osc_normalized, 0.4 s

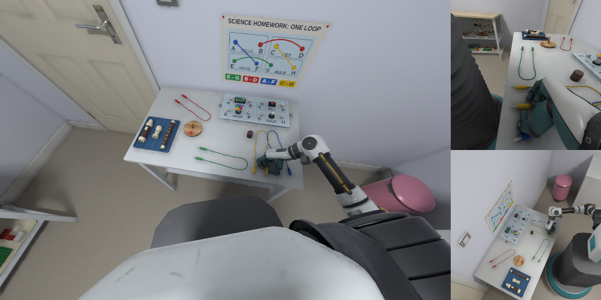R 302 -237 -2, -40 34 -85, 64 77 0, 13, tips 17 27 107, 18 66 107, 6 44 74, -10 40 66, -21 39 60. Base. Head -9 57. Camera 101 -16 637, 46 -8 -88, -16 -99 1

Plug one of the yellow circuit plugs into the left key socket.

[-0.005, 0.003, 0.000, 0.003, 0.012, 0.000, 0.94, 0.000, 0.016, 0.000, 0.007, -0.045, 0.003, 0.000, 0.000, 0.000, 0.000, 0.000, 0.000, 0.000, 0.000, 0.000, 0.000, 0.000, 0.000, 0.000, 0.000]
